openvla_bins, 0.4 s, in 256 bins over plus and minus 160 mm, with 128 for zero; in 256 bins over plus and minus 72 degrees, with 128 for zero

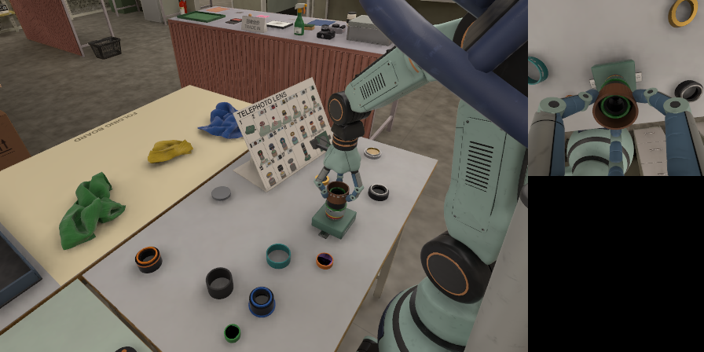R 202 41 871, 4 79 62, 97 -19 17, 54, tips 0 -36 146, 30 17 145, -30 17 146. Base. Camera 701, -4 -79 -62

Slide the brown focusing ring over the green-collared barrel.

128 134 132 128 128 128 71 128 128 128 128 128 128 128 128 128 128 128 128
